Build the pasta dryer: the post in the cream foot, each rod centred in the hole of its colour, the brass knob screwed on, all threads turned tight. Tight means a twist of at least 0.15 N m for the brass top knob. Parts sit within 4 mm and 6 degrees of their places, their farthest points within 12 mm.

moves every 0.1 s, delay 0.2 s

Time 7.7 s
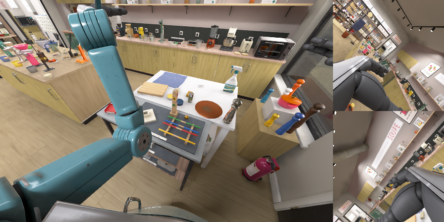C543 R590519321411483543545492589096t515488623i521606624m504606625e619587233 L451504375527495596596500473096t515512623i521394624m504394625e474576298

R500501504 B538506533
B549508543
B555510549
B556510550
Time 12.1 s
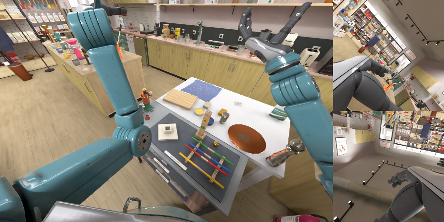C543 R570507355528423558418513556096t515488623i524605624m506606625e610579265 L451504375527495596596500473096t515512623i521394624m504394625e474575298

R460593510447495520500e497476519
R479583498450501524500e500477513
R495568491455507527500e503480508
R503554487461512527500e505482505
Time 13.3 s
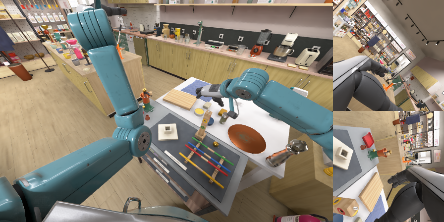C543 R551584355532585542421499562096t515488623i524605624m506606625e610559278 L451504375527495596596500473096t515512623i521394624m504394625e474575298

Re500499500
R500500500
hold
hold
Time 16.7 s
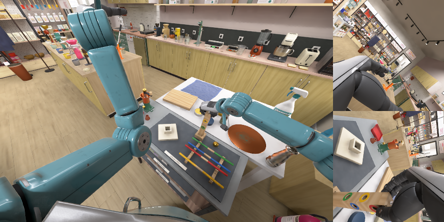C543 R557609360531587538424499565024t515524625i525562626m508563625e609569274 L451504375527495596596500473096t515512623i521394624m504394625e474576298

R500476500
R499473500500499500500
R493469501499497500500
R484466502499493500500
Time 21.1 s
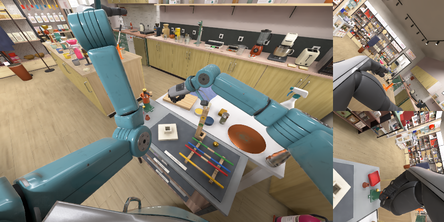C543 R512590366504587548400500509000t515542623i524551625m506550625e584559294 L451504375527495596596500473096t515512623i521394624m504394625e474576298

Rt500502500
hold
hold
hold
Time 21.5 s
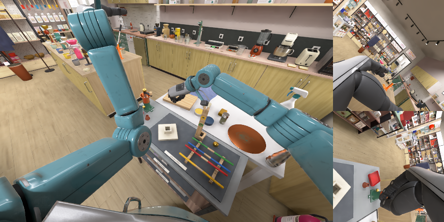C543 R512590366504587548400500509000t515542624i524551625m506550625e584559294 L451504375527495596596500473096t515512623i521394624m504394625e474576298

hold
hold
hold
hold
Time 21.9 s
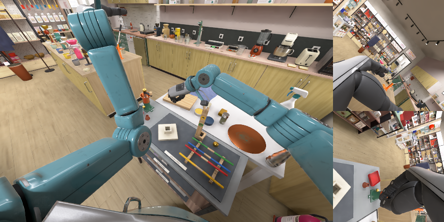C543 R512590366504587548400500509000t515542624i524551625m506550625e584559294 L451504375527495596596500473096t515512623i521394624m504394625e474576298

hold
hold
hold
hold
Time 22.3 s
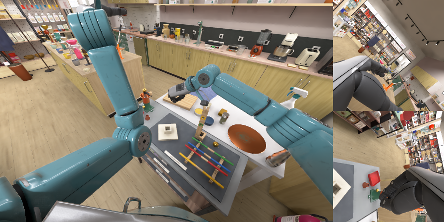C543 R512590366504587548400500509000t515542624i524551625m506550625e584559294 L451504375527495596596500473096t515512623i521394624m504394625e474576298

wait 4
R510498495500502500500t500499500i500501500m501502500
R520497490500505500500t500488501i501512501m501513501
R528496487500507500500t500475501i502523501m501525501
R530497486500508500500t500473500i500527500m500527500
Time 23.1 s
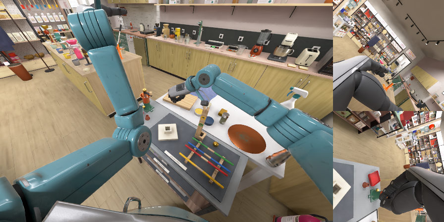C543 R513590365505587548400500510000t515542624i524551626m506550625e586559293 L451504375527495596596500473096t515512623i521394624m504394625e474576298

R532497486500509500500
R532498486500509500500
R533498487500508500500
R533499489499508500500m500501500
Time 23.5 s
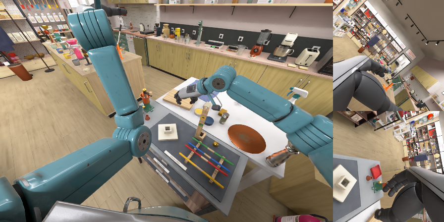C543 R527588359511587548403500523048t515515624i524578626m507578625e600560286 L451504375527495596596500473096t515512623i521394624m504394625e474576298

R534500490499509500500
R532502491499508499500
R527502492500507499500
R520501495500505500500
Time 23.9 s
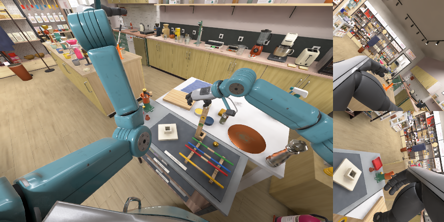C543 R540588355516588546406500533052t515513624i524580626m507580625e607560280 L451504375527495596596500473096t515512623i521394624m504394625e474576298

R511501497
hold
R500500500
hold
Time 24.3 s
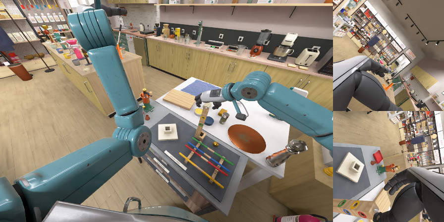C543 R548588352519587545408500540052t515513624i524580626m507580625e613560275 L451504375527495596596500473096t515512623i521394624m504394625e474576298

hold
R502508504t500501501i500499500m500499500
R504515508500501500500
R505521510t500501500
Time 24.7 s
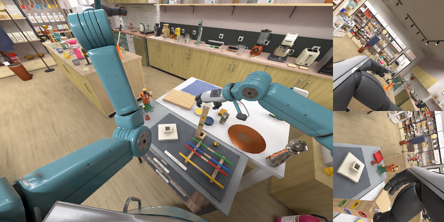C543 R549588352519588544408500540052t515513624i524580626m507580625e613560275 L451504375527495596596500473096t515512623i521394624m504394625e474576298

R505522511
R505522511
R504518509
R503514507e498502501
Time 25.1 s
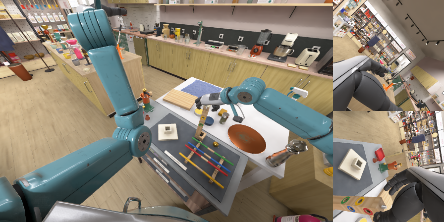C543 R551597356520588544409500540050t515514624i524579626m507579625e611564275 L451504375527495596596500473096t515512623i521394624m504394625e474576298

R503512506t500503500i500497500m500497500
R502507504t500505500i500494500m500495500
Rm500495500
Rt500504500i500494499m500495500
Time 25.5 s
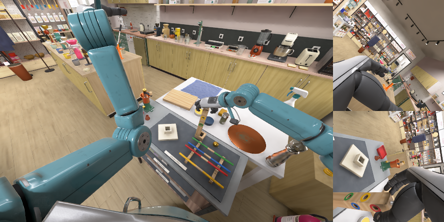C543 R552602359520588544409500540049t515515624i524579626m507579625e611565275 L451504375527495596596500473096t515512623i521394624m504394625e474576298

Rt500504500i500494499m500495500
Ri500494500m500495500
Rt500503500m500495500
Rt500504500i500496500m500495500
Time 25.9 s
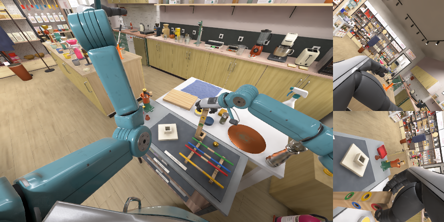C543 R552603359519588544409500540035t515521624i524570625m507571625e610565275 L451504375527495596596500473096t515512623i521394624m504394625e474576298

Ri500495500m500495500
Rt500504500i500495500m500495500
Rt500505499i499497499m500497499
Rt501521494i498492497m499492496
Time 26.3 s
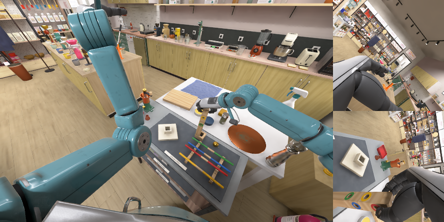C543 R552603359520588544409500540028t516523624i524566625m507566625e610565275 L451504375527495596596500473096t515512623i521394624m504394625e474576298

Rt503534487i497486494m499486493
Rt504537485i498483494m499483492
R500494500t504536485i498481493m499482492
R500484500
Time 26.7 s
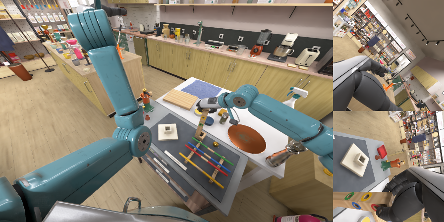C543 R552603359520588544409500540024t516526624i523565625m506565625e610565275 L451504375527495596596500473096t515512623i521394624m504394625e474576298

R493475501500498500500
R482471502500495500500
R467475504500491500500
R455486507500488500500
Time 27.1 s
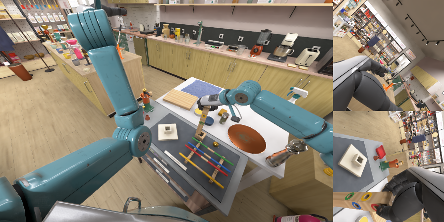C543 R551598360519588544408500540024t516526624i524565625m506565625e610563276 L451504375527495596596500473096t515512623i521394624m504394625e474576298

R448496508500486500500
R446500508500485500500
R446499508501485500500
R446499508501485500500
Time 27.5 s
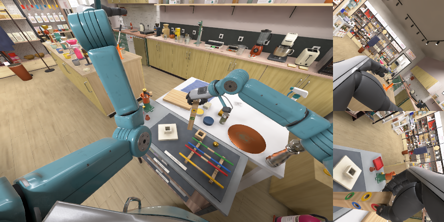C543 R531592362511588547402500522024t516526624i524565625m506565625e597561288 L451504375527495596596500473096t515512623i521394624m504394625e474576298

R449500507500486500500
R454500506500488500500
R466503505501491500500
R480508503501495500500
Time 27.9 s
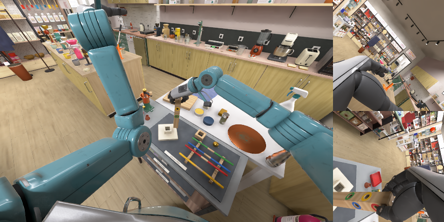C543 R512591365502588548400500504024t516526624i524565625m506565625e584560294 L451504375527495596596500473096t515512623i521394624m504394625e474576298

R492509501500498501500
R498505500
hold
hold
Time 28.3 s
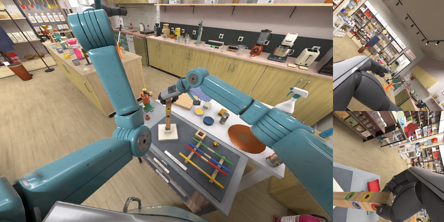C543 R502594367497587548400500495024t516526624i524565625m506565625e574561296 L451504375527495596596500473096t515512623i521394624m504394625e474576298

R499505499500499499500e500498501
R499510499500498499500
R499511499500498499500
R499510499
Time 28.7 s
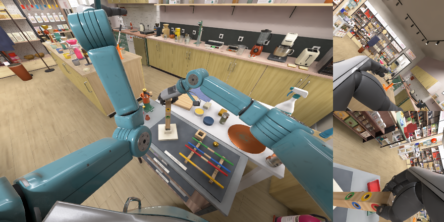C543 R501596367497588548400501494024t516526624i524565625m506565625e574561296 L451504375527495596596500473096t515512623i521394624m504394625e474576298

R500511500
R501512500
R501515500
R502518500t503535485
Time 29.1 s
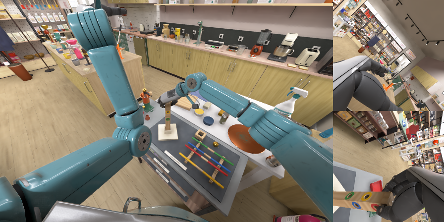C543 R501600367497587548400501492024t516526624i524565625m506565625e574563296 L451504375527495596596500473096t515512623i521394624m504394625e474575298

R502519500
R502519500
R502518500
R503519500
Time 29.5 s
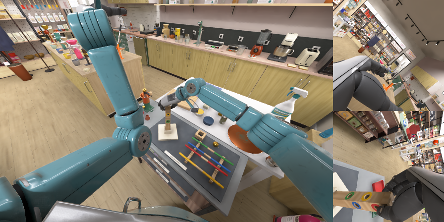C543 R501606367497587549400500492024t515526624i524565625m506565625e573566295 L451504375527495596596500473096t515512623i521394624m504394625e474575298

R503516501
hold
R503507500
hold
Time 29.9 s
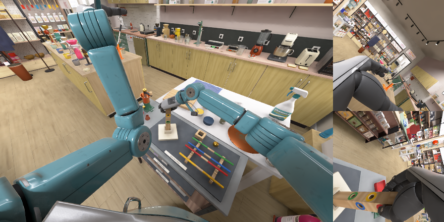C543 R501609367496587549400500492020t514529623i524564625m505564624e573568294 L451504375527495596596500473096t515512623i521394624m504394625e474576298

hold
R501502500
R499498500t503525491i498486495m500487495
R499497500t501509498i499495499m500495499
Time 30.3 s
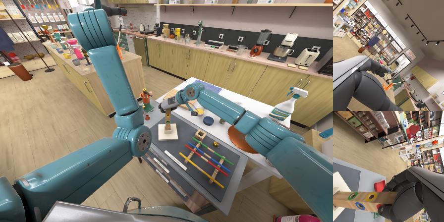C543 R501609367496587549400500492020t514529623i524564625m505564624e573568294 L451504375527495596596500473096t515512623i521394624m504394625e474576298

Rt499500500i500501500m500501500
Rt499499500i500501500
Rt499499499i500502499m500502499
Rt499499499i500502499m500502499
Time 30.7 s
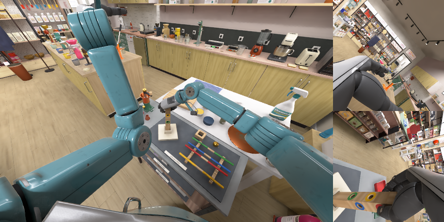C543 R501609367497588548400501492024t515526623i524566625m506565625e573567294 L451504375527495596596500473096t515512623i521394624m504394625e474575298

R500497499t499495500i500505500m500506500
R500490495t500488501i500512501m500511501
R502480489t500487501i500510501
R507470482499499500500t501493501m501507501
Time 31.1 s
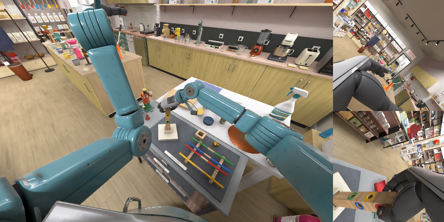C543 R501608366497588548400501492031t514523623i524569624m506569624e573567294 L451504375527495596596500473096t515512623i521394624m504394625e474575298

R514466477499498500500t501505500i500496500m501497500
R527472474499495499500t501514500i500489500m501490500e536488492
R540481474499493498500t500514500i500488500m500488500
R548487475498492498500t500504500i499499500m500499500
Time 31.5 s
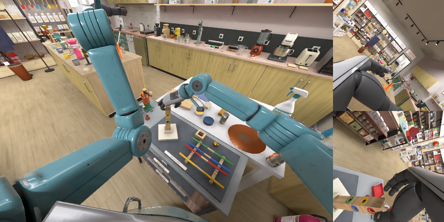C543 R507595357496588548401501489039t515519624i524573625m507573625e585562293 L451504375527495596596500473096t515512623i521394624m504394625e474576298

R550490476498492498500t501515497i499494499m499493498
R550490476498491498500t500501500i500497500m500497500
R550490477498491497500t500501500
R550490477498491497500t500505499i499496499m500497499
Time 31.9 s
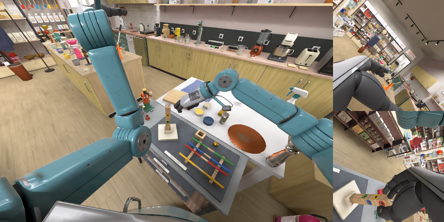C543 R527590347493589546403504478018t516533623i524565625m506565624e601561285 L451504375527495596596500473096t515512623i521394624m504394625e474576298

R550491476498491498500t502520494i498490497m499490496
R550491476498491498500t500499500i500499500m500499500
R550491476498492498500t500504499i500497500m500497500e527490473
R550493477498491498500t499487504i501506502m501506503e524489474
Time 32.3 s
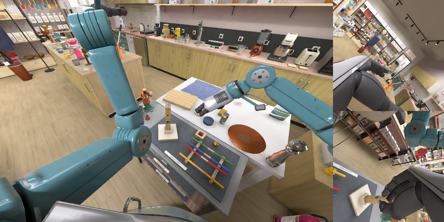C543 R547585337491590543406507466002t516542621i523558623m506558623e614558274 L451504375527495596596500473096t515512623i521394624m504394625e474576298

R550499477497490497500e521491474
R546513479497489497500m500504501
R540527482498488497500
R528541488498488497500t500499500
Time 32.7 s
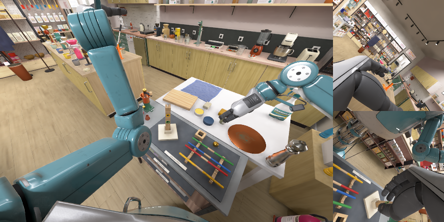C543 R567585327489591539412509453019t515530624i524564625m507564625e624555263 L451504375527495596596500473096t515512623i521394624m504394625e474576298

R516550493498489497500
R506555498498491497500
R502556500498492497500
R501556500498492497500
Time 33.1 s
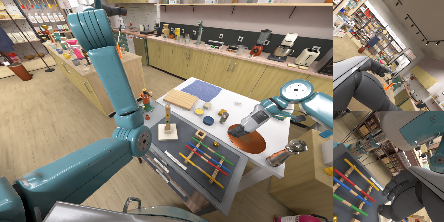C543 R575605324486593535421511440020t515529624i524564625m506564625e624561260 L451504375527495596596500473096t515512623i521394624m504394625e474576298

R500555500499492497500e488517508
R500555500499492498500e487517509
R500554500499492498500e485518510
R500551500499494498500
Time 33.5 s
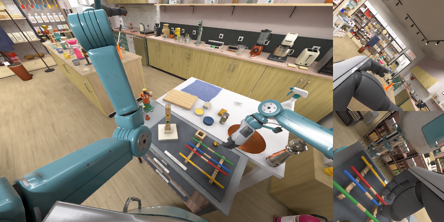C543 R575628324485594531429512430020t515529624i524564625m506564625e619569263 L451504375527495596596500473096t515512623i521394624m504394625e474576298

R500545500500496498500
R501534500
R500522500
R500511500500500500500
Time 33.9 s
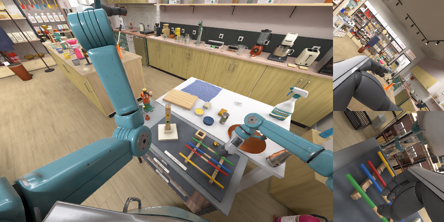C543 R575647324485594529434512426020t515529624i524564625m506564625e612576266 L451504375527495596596500473096t515512623i521394624m504394625e474575298

hold
hold
hold
R499509501
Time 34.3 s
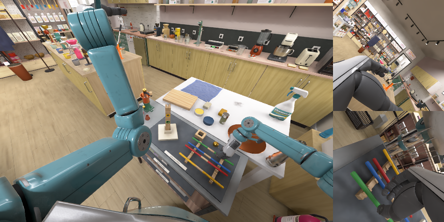C543 R575649324485594529434512426020t515529624i524564625m506564625e611577266 L451504375527495596596500473096t515512623i521394624m504394625e474575298

R498517502
R497520502
R498516501t500503500i500497500m500497500
R500510500500501500500t500505500i500495500m500495500
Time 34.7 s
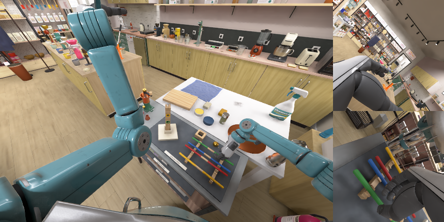C543 R575654324485594529434512426020t515529624i524564625m506564625e610579267 L451504375527495596596500473096t515512623i521394624m504394625e474575298

Ri500495500
Rt500504500i500495500m500495500
Rt500504500i500495500m500495500
Rt500504500i500495500m500495500
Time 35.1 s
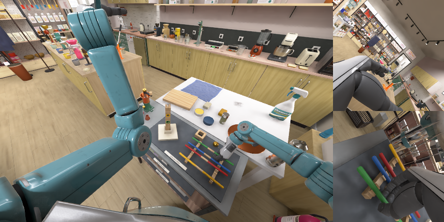C543 R575657324485594529434512426011t515534624i524559625m506560625e607581268 L451504375527495596596500473096t515512623i521394624m504394625e474575298

Rt500501500i500499500m500499500
Rt500506498i499497498m500498498
R500499501t501512496i499495498m500496497
R499490500t501514495i499493497m500494497
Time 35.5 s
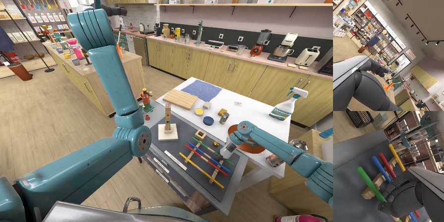C543 R575657324485594529434512426008t515534625i524557626m506557626e607581268 L451504375527495596596500473096t515512623i521394624m504394625e474575298

R496480500
R485475497501504499500t501513495i498492497m499493497
R471474494502509499500t501513496e514491491
R459475492502513499500
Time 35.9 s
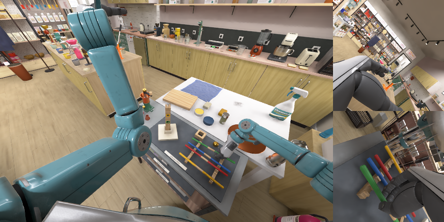C543 R572651324486594530432513428005t515536624i524557625m507556625e610579266 L451504375527495596596500473096t515512623i521394624m504394625e474575298

R453477491502514499500
R450480491502515499500
R449481491503516499500
R448483490503516499500
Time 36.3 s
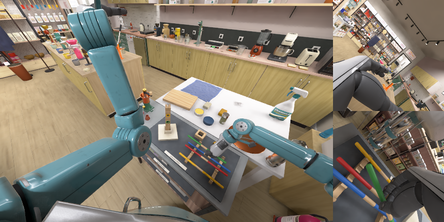C543 R557642321494594535421517440005t515536624i524557625m506555624e613577264 L451504375527495596596500473096t515512623i521394624m504394625e474576298

R448485490502516500500
R447487491502516500500
R447490491502517499500m500496498
R446492490503517499500
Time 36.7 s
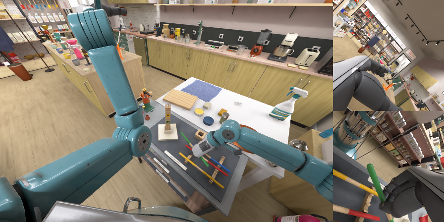C543 R533635317505592539409521463005t515536624i524557625m506555624e608581267 L451504375527495596596500473096t515512623i521394624m504394625e474576298

R447493490503516499500
R451495492502515499500
R457495496502513499500
R472497503502509499500
